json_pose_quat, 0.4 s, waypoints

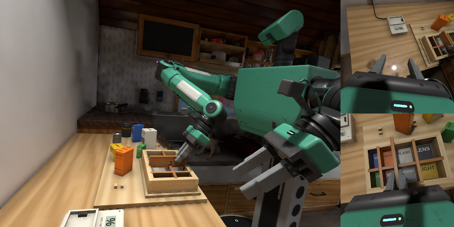R 527 6 847, 55 -12 -83, -21 -98 0, 8. L 573 327 947, 57 -41 -71, -58 -82 1, 60. Camera 833 534 1096, -43 -89 -15, -90 42 10
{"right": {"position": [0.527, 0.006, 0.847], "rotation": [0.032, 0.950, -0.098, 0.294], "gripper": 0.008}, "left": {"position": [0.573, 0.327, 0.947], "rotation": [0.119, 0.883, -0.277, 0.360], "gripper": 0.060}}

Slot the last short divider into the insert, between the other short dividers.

{"right": {"position": [0.526, 0.005, 0.831], "rotation": [0.029, 0.950, -0.098, 0.296], "gripper": 0.000}, "left": {"position": [0.574, 0.326, 0.947], "rotation": [0.120, 0.880, -0.284, 0.360]}}
